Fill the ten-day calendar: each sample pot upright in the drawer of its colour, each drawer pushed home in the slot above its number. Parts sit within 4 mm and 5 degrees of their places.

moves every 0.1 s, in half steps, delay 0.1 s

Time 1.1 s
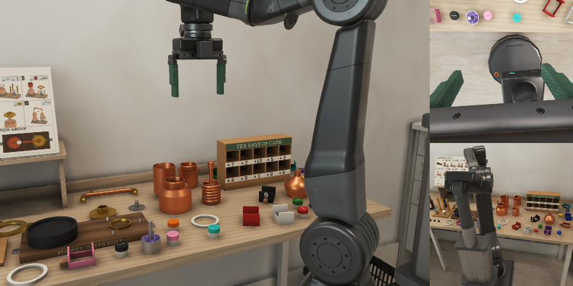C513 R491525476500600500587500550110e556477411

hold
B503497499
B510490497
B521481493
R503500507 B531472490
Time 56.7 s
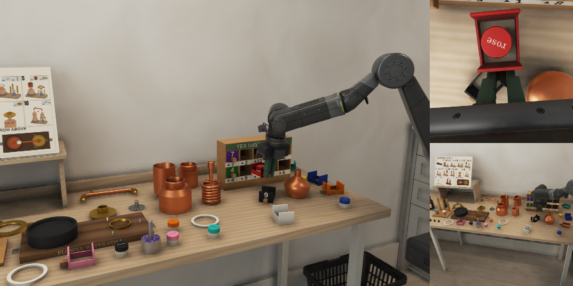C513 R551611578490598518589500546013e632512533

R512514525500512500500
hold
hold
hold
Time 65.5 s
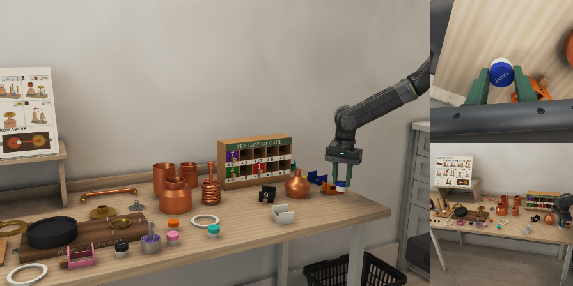C513 R608609559500600499415500552033e673493524

R486480608502428501500
R486492608503426499500
R487504611503426499500
R486510613500430500500
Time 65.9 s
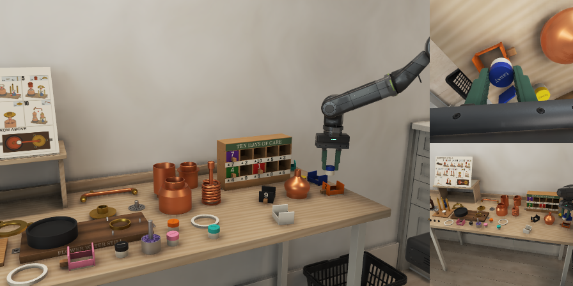C513 R605603582500600499400500503033e666496533

R487518611500436500500
R487524604502444501500
R490522584502458501500
R492518559502474501500
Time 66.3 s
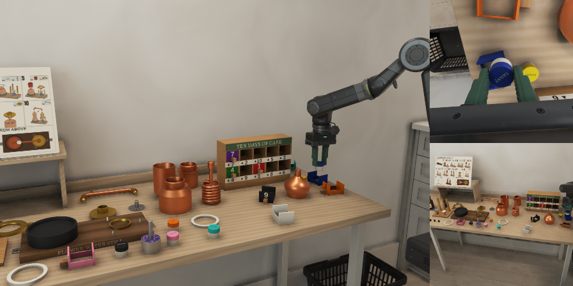C513 R602607605500600499410500457033e656502546

R497510529502488501500
hold
hold
R501498498
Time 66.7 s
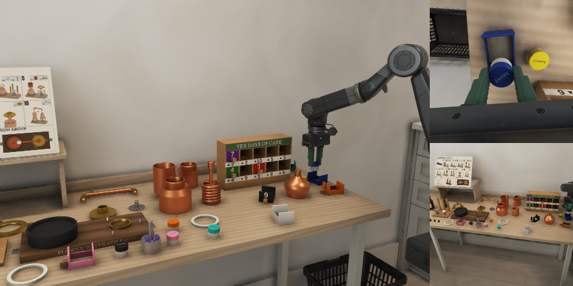C513 R600610614500600500416500446033e652506552

hold
hold
hold
R502496497
hold
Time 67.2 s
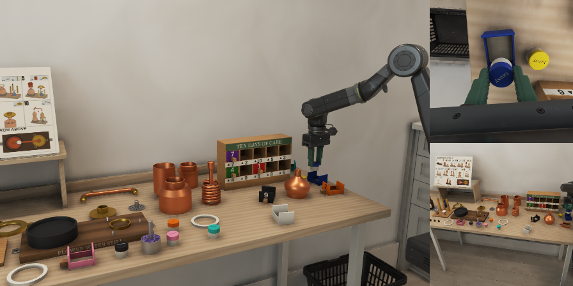C513 R600610614500600500416500446033e652506552

hold
hold
R508514488
R514530478500498500500
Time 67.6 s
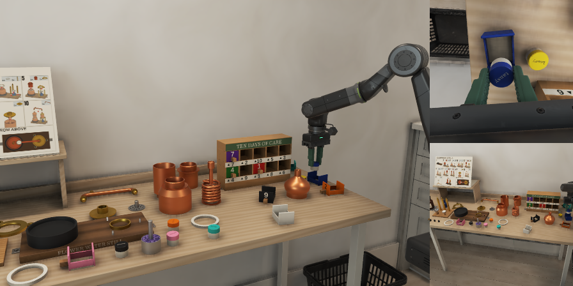C513 R600610613500600500416500447033e652505552

R513540480
R508542488
R505536496
R503526499500500500510
